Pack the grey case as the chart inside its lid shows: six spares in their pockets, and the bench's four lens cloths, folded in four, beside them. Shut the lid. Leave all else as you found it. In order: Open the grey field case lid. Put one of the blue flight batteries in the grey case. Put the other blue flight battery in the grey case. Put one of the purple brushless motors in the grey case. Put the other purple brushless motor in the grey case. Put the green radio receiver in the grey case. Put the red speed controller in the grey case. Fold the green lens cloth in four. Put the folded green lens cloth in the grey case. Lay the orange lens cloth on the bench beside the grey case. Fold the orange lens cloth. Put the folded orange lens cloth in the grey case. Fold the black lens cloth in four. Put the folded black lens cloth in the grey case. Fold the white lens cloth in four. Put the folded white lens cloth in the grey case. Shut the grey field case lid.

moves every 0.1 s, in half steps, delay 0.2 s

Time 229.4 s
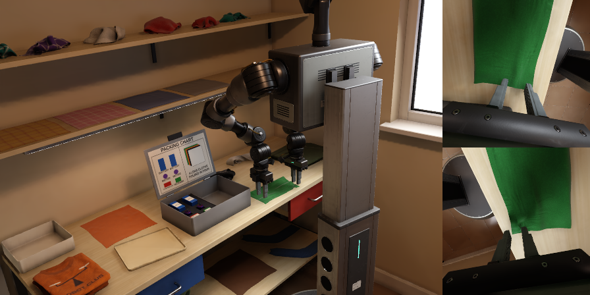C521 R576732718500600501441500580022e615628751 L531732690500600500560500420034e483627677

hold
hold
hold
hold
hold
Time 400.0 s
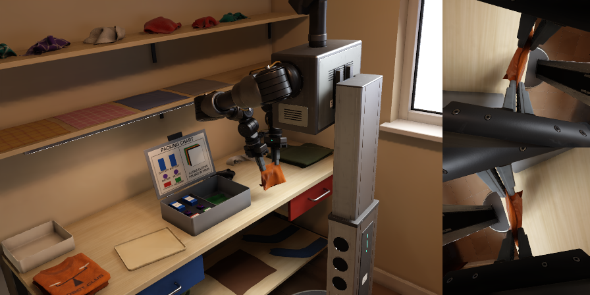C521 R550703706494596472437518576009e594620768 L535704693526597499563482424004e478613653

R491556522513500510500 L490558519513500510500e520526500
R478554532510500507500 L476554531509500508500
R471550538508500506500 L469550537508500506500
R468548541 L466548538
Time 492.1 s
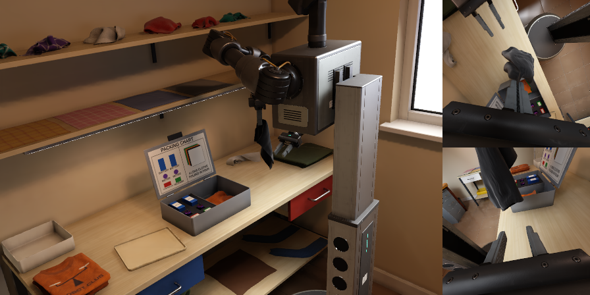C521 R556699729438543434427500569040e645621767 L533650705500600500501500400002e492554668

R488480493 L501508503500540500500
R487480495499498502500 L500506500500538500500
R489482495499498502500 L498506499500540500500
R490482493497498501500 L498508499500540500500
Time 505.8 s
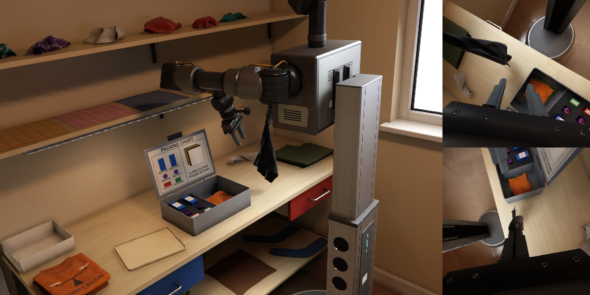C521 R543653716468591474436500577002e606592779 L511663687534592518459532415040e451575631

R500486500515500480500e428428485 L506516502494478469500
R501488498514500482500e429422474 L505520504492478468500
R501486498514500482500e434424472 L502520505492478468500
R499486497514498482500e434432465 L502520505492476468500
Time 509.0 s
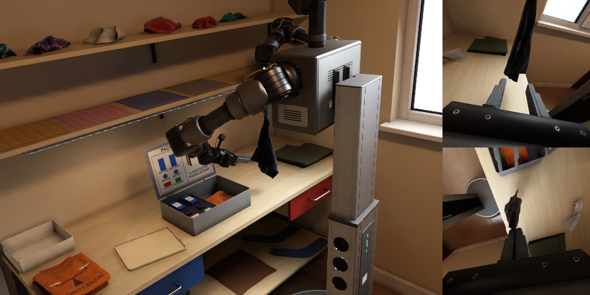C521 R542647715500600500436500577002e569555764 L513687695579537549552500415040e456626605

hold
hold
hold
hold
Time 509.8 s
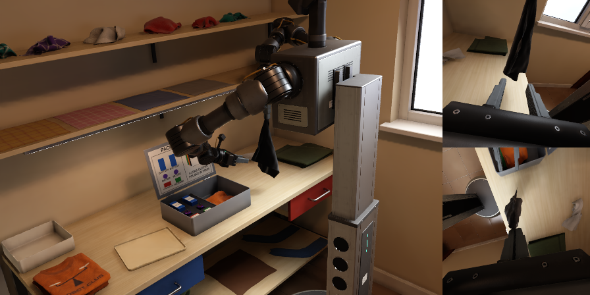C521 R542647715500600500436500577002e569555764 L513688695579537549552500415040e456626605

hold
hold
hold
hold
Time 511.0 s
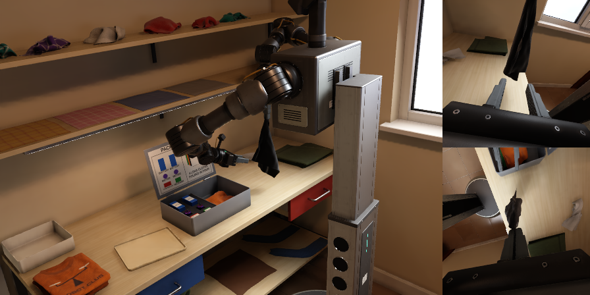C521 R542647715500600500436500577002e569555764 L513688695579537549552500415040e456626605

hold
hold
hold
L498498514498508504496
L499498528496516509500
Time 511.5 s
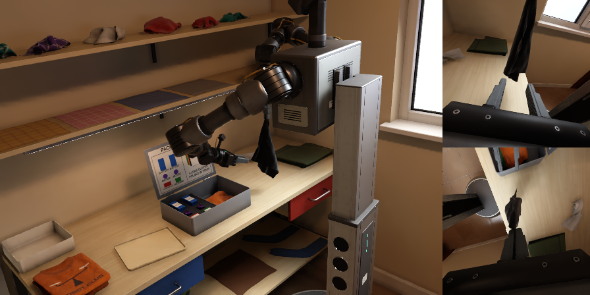C521 R542647715500600500436500577002e569555764 L513688695579537549552500415040e456626605

L505498535495520511500
L513502531493520510500
L519502526495520511500
L524502521495520511500
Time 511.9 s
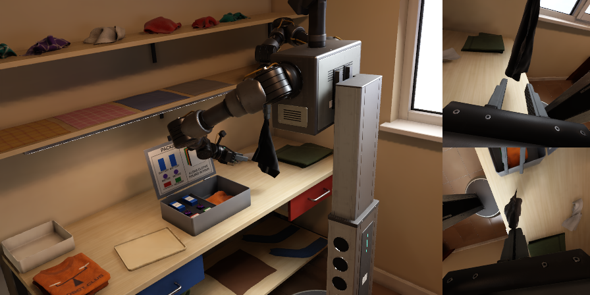C521 R542647715500600500436500577002e569555764 L514687700582543539543501410036e456623614

L528502521495518511500
L533506520495516511500
L543520516496514509500
L547532511499512508500
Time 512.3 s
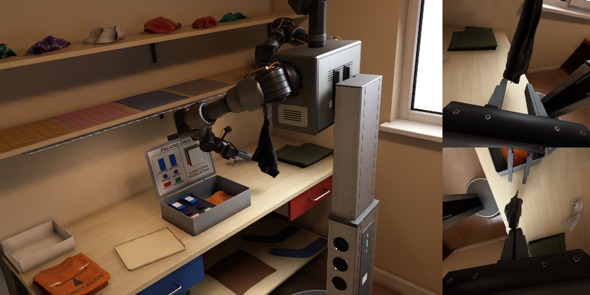C521 R542647715500600500436500577002e569555764 L519688705582550526530500405036e460618629

L535524504
hold
hold
L496500498500500500491
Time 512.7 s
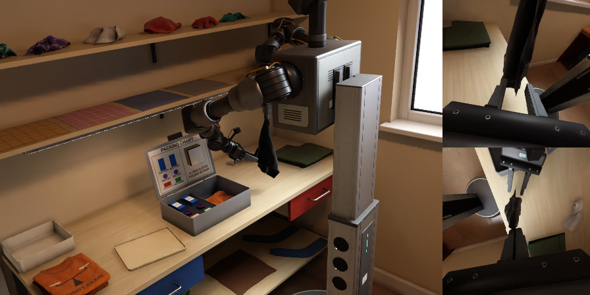C521 R542647716500600500436500577002e569555764 L527693707582554520523500403036e466618638

hold
hold
hold
L502498501500500500491
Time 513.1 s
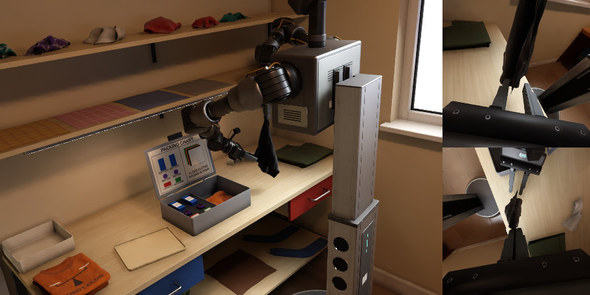C521 R542647715500600500436500577002e569555764 L526693707582554520523500403027e466618638

hold
L500500500500500500492
hold
hold
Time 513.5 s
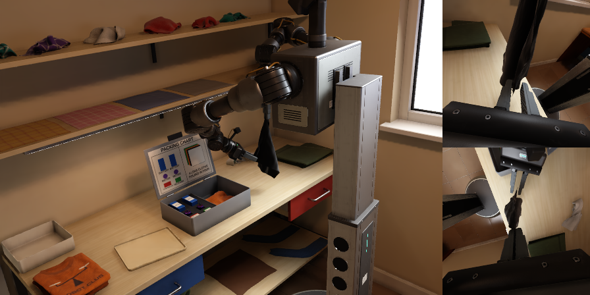C521 R542647715500600500436500577002e569555764 L526693707582554520523500403012e466618638

L501500498500500500490
hold
hold
hold
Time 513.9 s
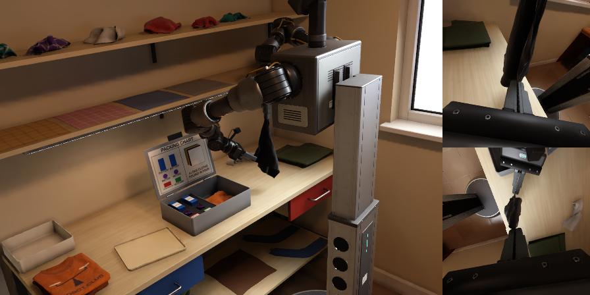C521 R542647715500600500436500577002e569555764 L527693707582554520523500403002e466618638

hold
hold
hold
hold
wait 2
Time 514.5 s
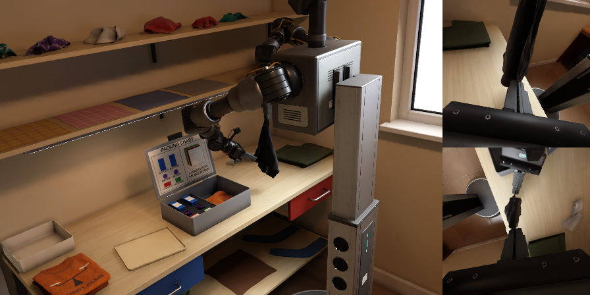C521 R542647715500600500436500577002e569555764 L526693707582554520523500403002e466618638

B500500492
B500500477
L503500503 B500500459
R506500502 B500500445
B500500437
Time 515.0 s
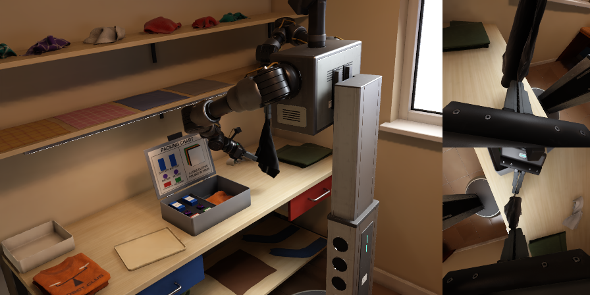C521 R544647716500600500438500579002e573555765 L528693708582554517521500402002e466618641

R506500502 B500500435
B500500438
L499498497 B500500446
R497498497 B500500459
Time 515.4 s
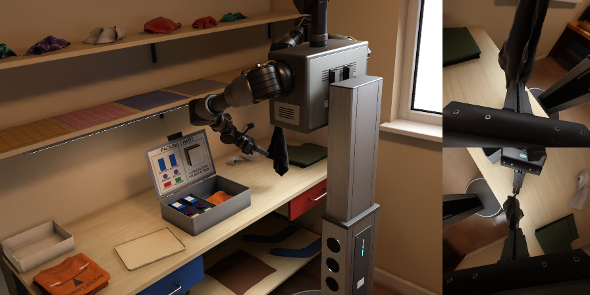C521 R562647724500600500454500589002e599555766 L545693719584554502503500400002e472618663

B500500476
L496500498
R494500499 L494500498
hold
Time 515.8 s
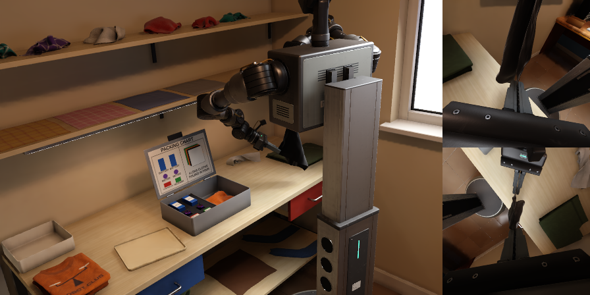C521 R575647726500600500465500594002e617555763 L558693724583555491490500401002e478618679

hold
hold
hold
hold
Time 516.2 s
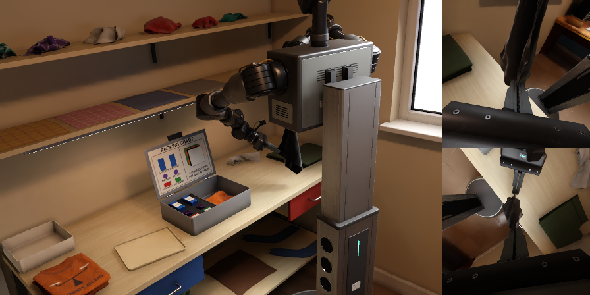C521 R574647726500600500465500594002e617555763 L557693723584554491490500401002e477618678

hold
hold
hold
hold
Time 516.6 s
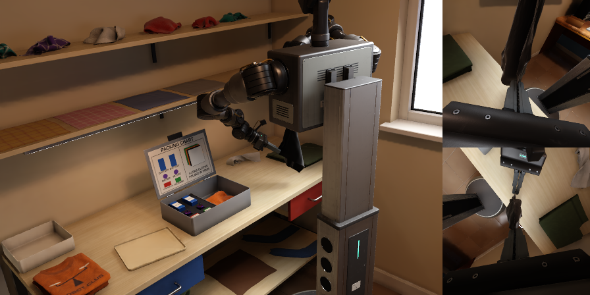C521 R575647726500600500465500594002e616555763 L557693723583554491490500401002e477618678

R505506498500496500500 L494502484495492511500
R509514495500490500500e496498498 L485504470493482521500
R509520493500488500500e494496498 L476504459491478527500
R509520493500488500500e494498498 L476500455491478527500
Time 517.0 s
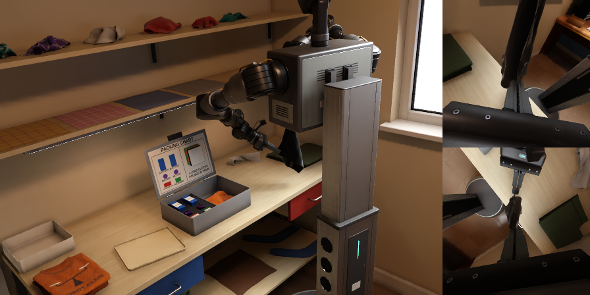C521 R575648726500600500465500594002e616555763 L557693722582556492492499400002e476618678

R512520492500490500500 L477496453491480527500
R514522493500490500500 L479496452491480527500
R516524494500488500500 L480492450491478527500
R516526494500488500500 L482488451491478527500
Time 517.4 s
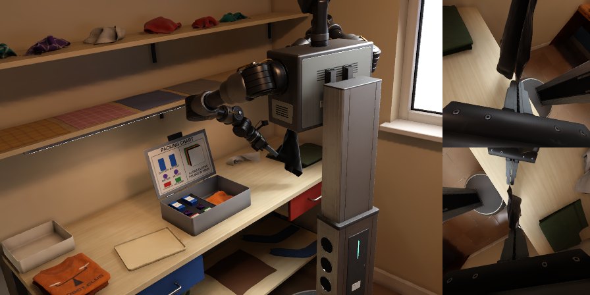C521 R577652725500600500457500590002e616556763 L552693713570571501509492401002e466616670

R514526493500490500500 L483482449491480527500
R512526492500490500500 L484478450491480527500
R515526491500488500500 L489474450491478527500
R517526492500488500500 L492472453488478528500
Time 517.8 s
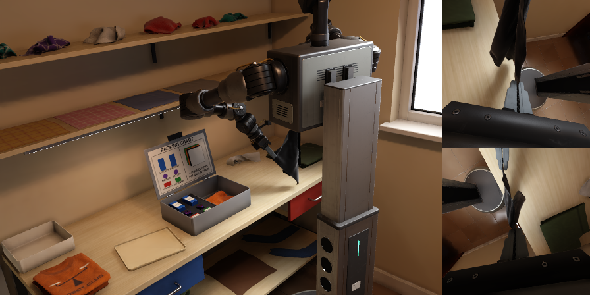C521 R580657724500600500450500586002e615561764 L548691703555583506526489404002e461612667

R516526494500488500500 L496468457488478528500
R514526493500490500500 L499466461491480527500e542448559
R514524493500490500500 L503466462491478527500
R512522492500488500500 L506464466488478528500
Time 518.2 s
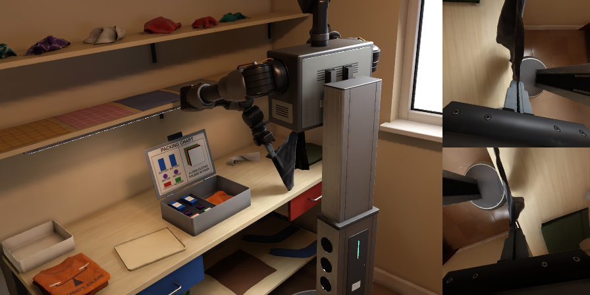C521 R583663722500600500442500582002e615566765 L546685693537593507543489410002e463606673

R511520494500488500500 L508464471488478528500e590424575
R514522493500488500500 L510466476490478528500e601410574
R511520494502488501500 L511468479490478528500e614406564
R511518494500490500500 L512472481491480527500
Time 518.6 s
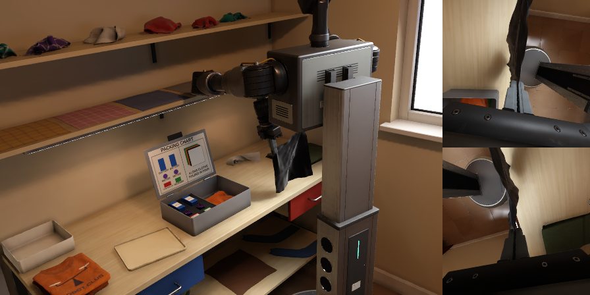C521 R585668720501600500436501577002e615572766 L547677686518598505558493419002e477593687

R506510496500494500500 L507482488493486517500e570448525
hold
R496498498 L496498498
hold
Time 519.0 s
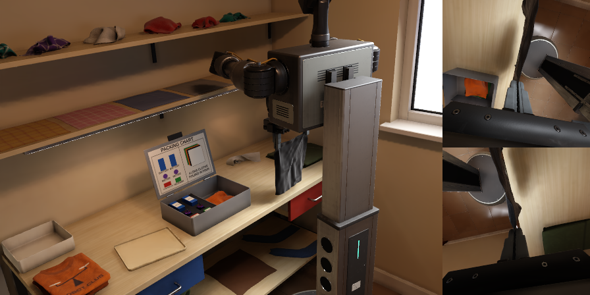C521 R588672720500600500431500572002e615576766 L549672683500600500569500427002e496577698

hold
hold
hold
R504500502 L506500501
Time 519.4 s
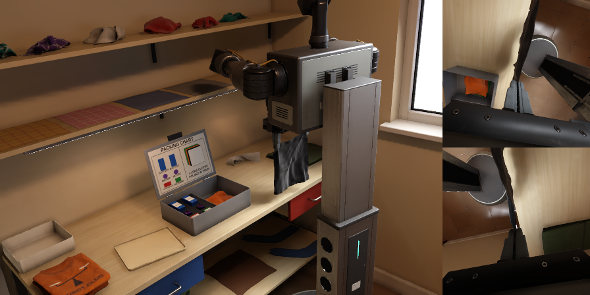C521 R587671719500600500431500572002e615576766 L549671682500600500569500428002e496576698

hold
hold
hold
hold
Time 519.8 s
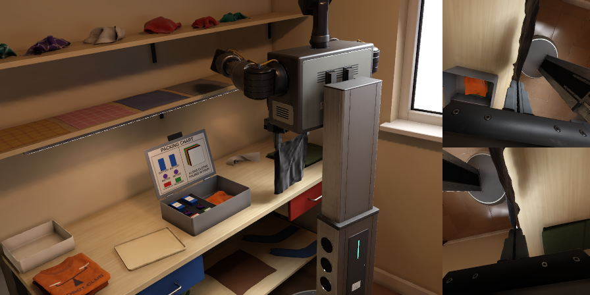C521 R588671720500600500431500572002e616576766 L550671683500600500569500428002e497576698

hold
hold
hold
hold
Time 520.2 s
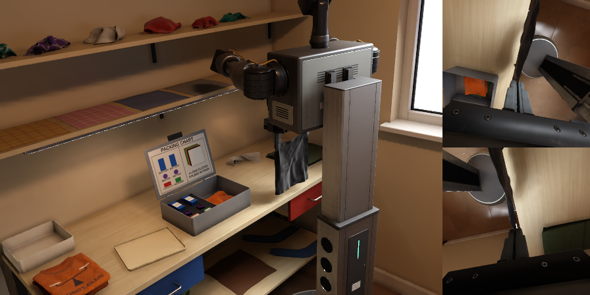C521 R588671720500600500431500572002e616576766 L550671682500600500569500428002e497576698

hold
hold
hold
hold
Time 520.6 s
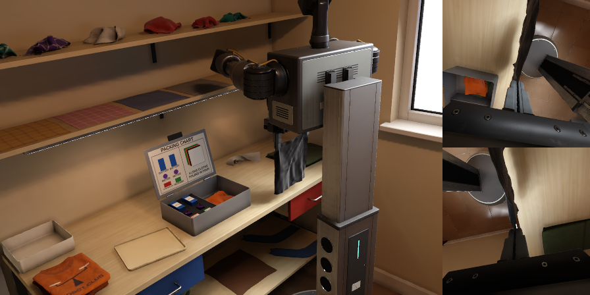C521 R588671720500600500431500572002e616576766 L550672682500600500569500428002e497576698

hold
hold
hold
hold
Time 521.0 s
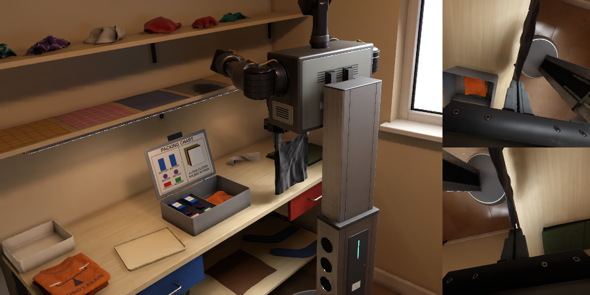C521 R588671720500600500431500572002e616576766 L550671682500600500569500428002e497576698

hold
hold
hold
hold
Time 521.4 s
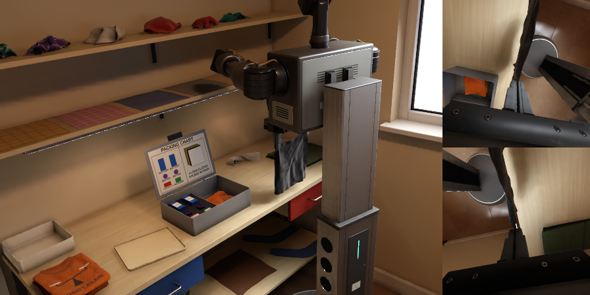C521 R588671720500600500431500572002e616576766 L550671682500600500569500428002e497576698

R527518472495500496500 L527518472495500496500
R551538448491500492500 L548538449491500492500
R546556452491500492500 L544556453491500492500
R525566476493500495500 L524564475494500493500
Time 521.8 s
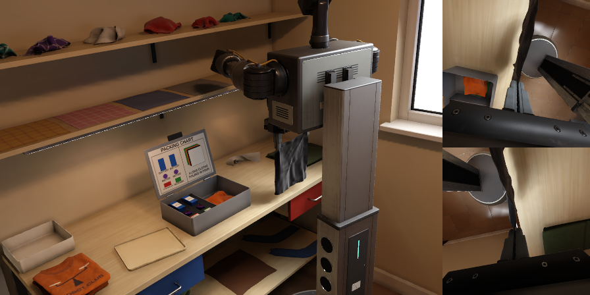C521 R589673718501600499431502572002e615577766 L551673681501600499569498428002e498578698

R508580491 L508580491
R501590498499500497500 L502590496
R499598497e515580489 L499598497
R501596498 L501596498e487596469
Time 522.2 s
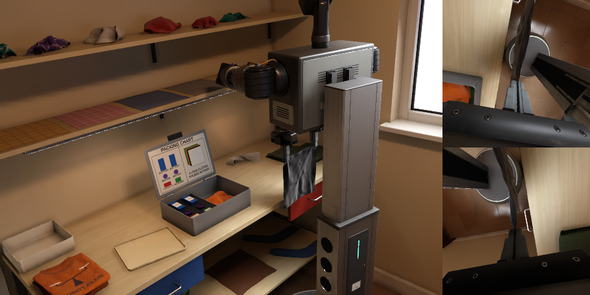C521 R596686711506600494431508572002e617593765 L558686674506600494569491428002e501594698

R503586499 L501588498e486590466
R499576502501500503500 L497576503
R484566517502500505500 L484566517503500503500
R468558534504500506500 L468558534507498505500
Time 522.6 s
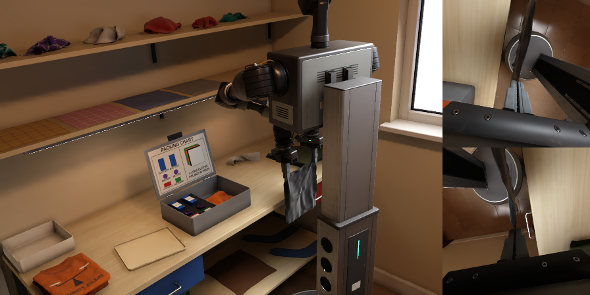C521 R596706711507600494431509572002e620609762 L558706674506600494569491428002e499613692

R449552552507500505500 L449552552507498505500
R436546564507500505500 L438546565507500505500
R432534569506500507500e476502494 L432536569507500505500e469492491
R433524569506500507500e473494497 L434526568505500504500e466496488
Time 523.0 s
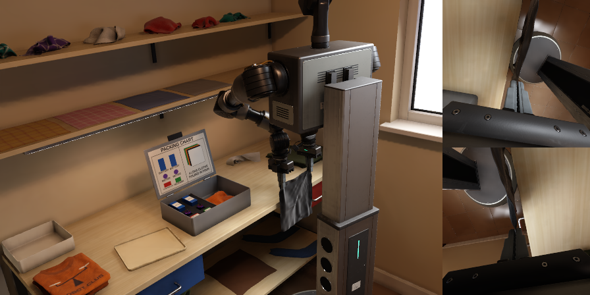C521 R590719717504600497431505572002e622617759 L552719680503600497569495428002e496620688

R437516567 L439516567e462502482
R439512566 L439512566
R438508565 L439508566
R438508563 L439508566
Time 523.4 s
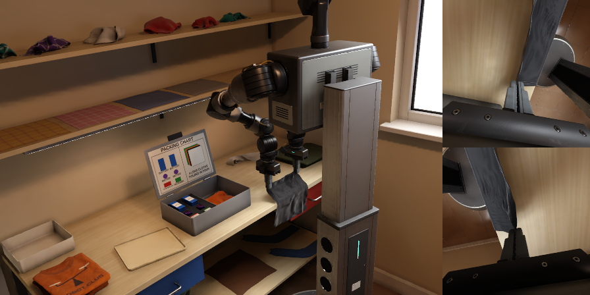C521 R576725732500600500431500572002e616616758 L538725694500600499569499428002e489620685

R438506565 L438506565
R439504566 L437504567
R439504566 L439504566
R439506566 L439504566502500501500
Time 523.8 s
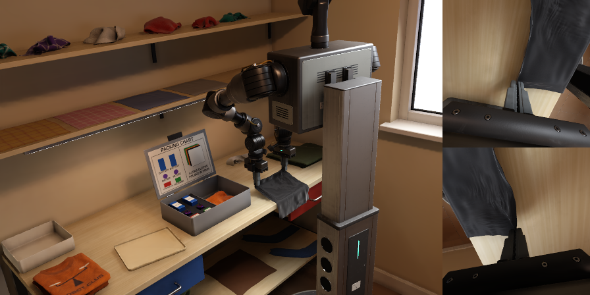C521 R563727745500600500431500572002e608616756 L525727708500600499569499428002e485618684

R438506565 L440504564
R442504560 L444504561
R464500539 L465502537
L487500514
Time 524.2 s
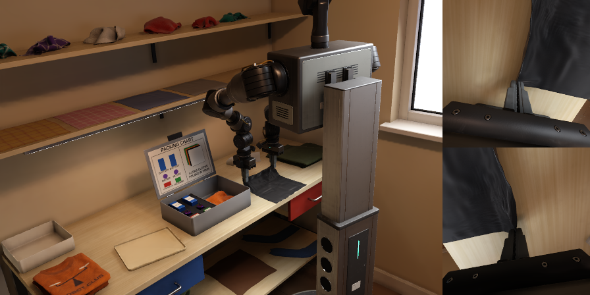C521 R550728759500600499431500572002e595618749 L512728722500600500569500428002e486617685

hold
hold
hold
hold
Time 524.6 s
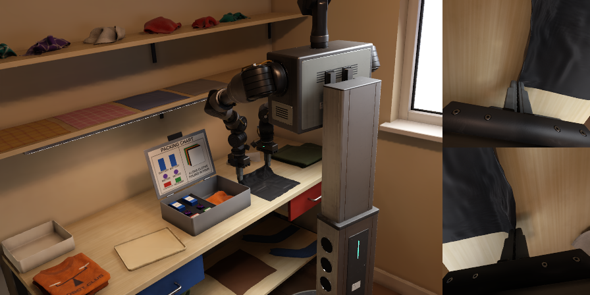C521 R546728763500600500431500572002e589619745 L507728727500600500569500428002e488617685

R497500501
R496500500 L496502498
R496500498
L497500497
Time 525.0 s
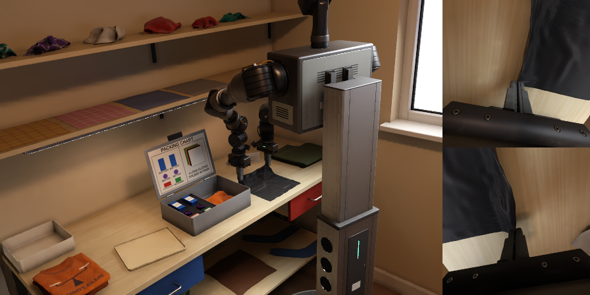C521 R546728764500600500431500572002e589619745 L507729727500600500569500428002e488617685

hold
hold
hold
hold
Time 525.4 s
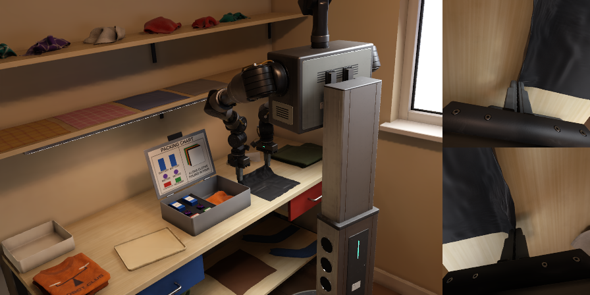C521 R545728763500600500431500572002e589619745 L507729726500600500569500428002e487617685

R508488491504500502500 L509488493504500502500
R516478483505500504500e540470539 L516478483505500504500
R523474477506500507500 L522474474506500507500
R529478469506500507500 L526478470506498507500
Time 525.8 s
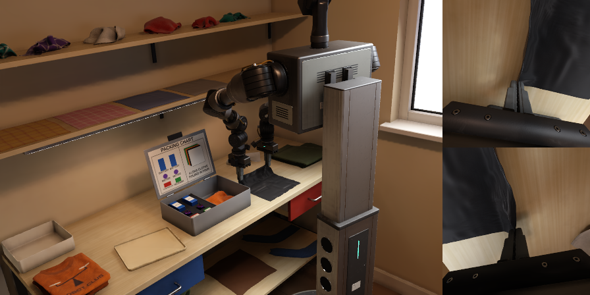C521 R546727762499600502431498572002e590618746 L508727725499600502569502428002e486617685

R533482464506500507500 L532482466507498505500
R534486460505498504500 L534486460505500504500
R536490457505498504500 L538490457505500504500
R539494454506500507500 L541496454506500507500
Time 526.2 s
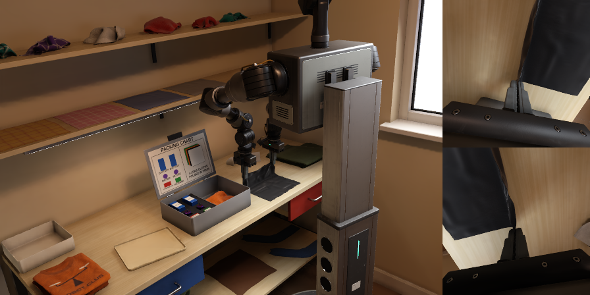C521 R552723756494600506431492572002e601613754 L514723719495600506569508428002e482614684

R543502451506500507500e540504513 L543502451506500507500
R545506452505500504500 L545506450506500507500
R544514453505500504500 L545512452507500505500
R541520454507500505500 L541520454507500505500
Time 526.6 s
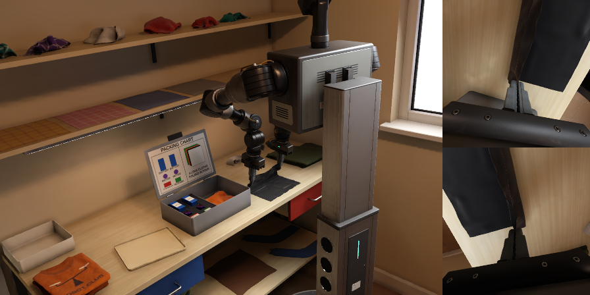C521 R561722746490599510431486571002e610613758 L522722709491599510569514429002e482616683

R539526454506500507500 L538526457504500506500
R536528457504500506500 L538530457504500506500e539534499
R535534463 L534534462
R529538467 L529538467
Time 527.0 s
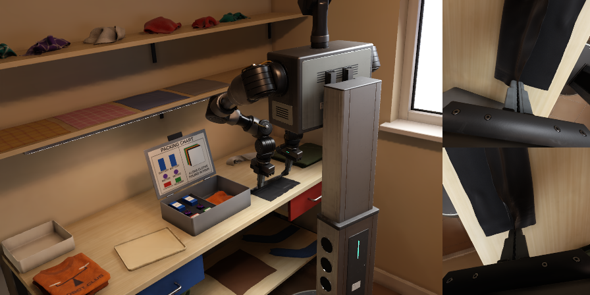C521 R569726737486598514432480570002e617618758 L531727700487598514568519429002e488623683

R524542473e526544481 L523542473
R518540479e526542481 L518540477e517538481
R512526488 L510524487e507528483
L504508495e501512492
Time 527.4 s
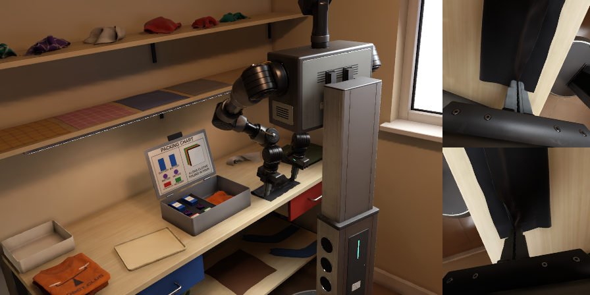C521 R575735730486598515432480570002e622625755 L537735693486598515568520430002e494630681

hold
hold
hold
L500502500
R501502498502500501507 L500502500502500501510
